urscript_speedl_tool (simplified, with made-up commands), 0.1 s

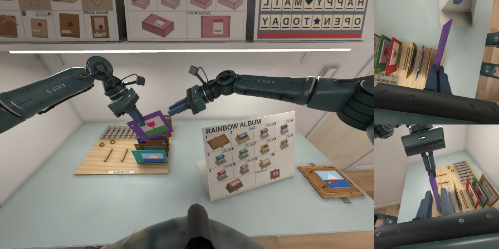R -55 250 391, -88 48 -2, -2 0 100, 20. L -173 295 377, 38 92 -2, 1 -2 -100, 4. Base. Head 4 39. Camera 553, 0 63 78, 100 0 0

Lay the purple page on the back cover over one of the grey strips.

right: speedl(in_tool([-0.011, -0.038, 0.080, 0.05, 0.00, 0.08]), a=5)
right: rq_move(209)
left: speedl(in_tool([0.000, 0.000, 0.000, 0.00, 0.00, 0.00]), a=5)
left: rq_move(255)
set_base([0.000, 0.000, 0.00])
set_head([0.00, 0.00])
